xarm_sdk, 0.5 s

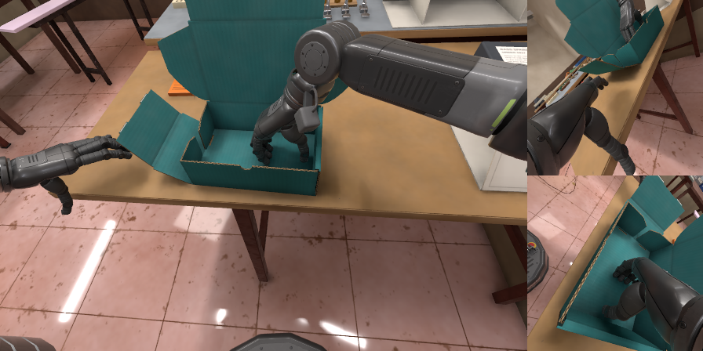R 502 141 805, 3 -21 -98, -12 97 -21, 61, tips 15 9 124, 21 85 125, 4 84 125, -13 85 122, -28 87 110. L 334 482 794, 28 -18 -94, -80 50 -33, 96, tips 15 36 106, 21 -130 107, 4 -130 108, -13 -131 104, -31 -125 83. Base. Head 21 41. Camera 185 33 1201, 53 27 -80, 35 -93 -8
right.set_servo_cartesian([501.8, 141.3, 804.7, -167.8, 0.4, -172.9])
right.set_gripper_position(543)
right.move_thumb(14.9, 8.6, 124.1)
right.move_index(21.3, 85.4, 124.5)
right.move_middle(4.0, 84.3, 125.0)
right.move_ring(-12.6, 84.8, 121.7)
right.move_little(-27.9, 87.2, 109.6)
left.set_servo_cartesian([333.6, 482.0, 794.1, -160.8, -0.2, -121.9])
left.set_gripper_position(850)
left.move_thumb(14.9, 36.4, 106.0)
left.move_index(21.0, -129.7, 106.8)
left.move_middle(4.2, -130.3, 108.1)
left.move_ring(-12.6, -130.6, 104.3)
left.move_little(-30.7, -125.2, 83.1)
base.move(0.0, 0.0, 0.0)
head.move(21.1, 41.0)

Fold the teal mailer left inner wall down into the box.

right.set_servo_cartesian([500.9, 139.7, 797.3, -166.4, 0.2, -172.7])
right.set_gripper_position(580)
right.move_thumb(15.0, 8.7, 124.1)
right.move_index(21.3, 92.4, 125.5)
right.move_middle(4.0, 85.3, 125.1)
right.move_ring(-12.6, 84.3, 121.4)
right.move_little(-27.7, 86.7, 109.5)
left.set_servo_cartesian([332.5, 503.1, 816.1, -163.9, 0.0, -121.9])
left.set_gripper_position(848)
left.move_thumb(14.9, 36.6, 105.8)
left.move_index(21.2, -130.0, 106.6)
left.move_middle(4.3, -130.5, 108.0)
left.move_ring(-12.3, -130.5, 104.4)
left.move_little(-30.8, -126.0, 83.1)
base.move(0.0, 0.1, 0.0)
head.move(20.9, 41.1)
